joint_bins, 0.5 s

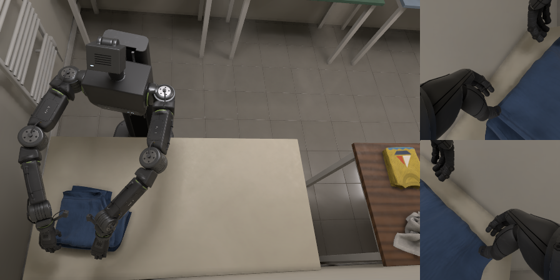R joints 89 15 -101 45 86 -46 24, 734 -109 91, -1 5 -100, 98 20 0, 30, tips 12 18 105, 18 61 105, 3 61 105, -10 61 102, -23 62 91. L joints 93 9 -111 44 90 -44 34, 731 66 92, -1 -5 -100, -99 15 0, 30, tips 12 -18 104, 18 -61 105, 3 -61 105, -10 -61 102, -23 -63 92. Torso joints 660. Base. Camera 760 382 1445, -42 5 -91, -15 98 12

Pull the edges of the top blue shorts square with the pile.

159 164 112 207 114 117 180 116 128 125 128 128 130 128 128 130 128 128 131 128 128 130 128 166 160 114 211 108 118 185 117 128 131 128 128 125 128 128 125 128 128 125 128 128 125 128 127 128 128 128
